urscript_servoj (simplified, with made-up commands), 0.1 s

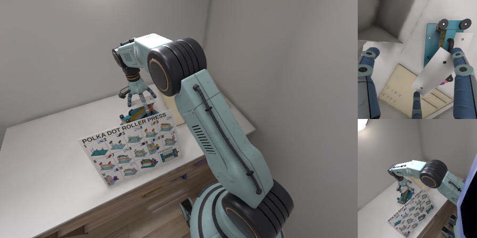R joints -13 43 66 -2 75 14, 555 129 187, -19 -5 -98, 98 -1 -19, 142, tips 0 -89 142, 74 41 147, -70 38 149. Torso joints 290. Base. Head -26 54. Camera 37 178 732, 52 -25 -81, -44 -90 0
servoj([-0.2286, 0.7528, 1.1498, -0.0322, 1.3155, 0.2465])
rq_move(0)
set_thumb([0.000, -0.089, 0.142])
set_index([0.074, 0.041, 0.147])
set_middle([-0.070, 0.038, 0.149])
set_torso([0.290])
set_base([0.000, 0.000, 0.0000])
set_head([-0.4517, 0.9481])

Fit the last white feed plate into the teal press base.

servoj([-0.2719, 0.7969, 1.1480, -0.0998, 1.3461, -0.0159])
rq_move(7)
set_index([0.068, 0.040, 0.149])
set_middle([-0.064, 0.037, 0.151])
set_base([0.000, 0.000, -0.0001])
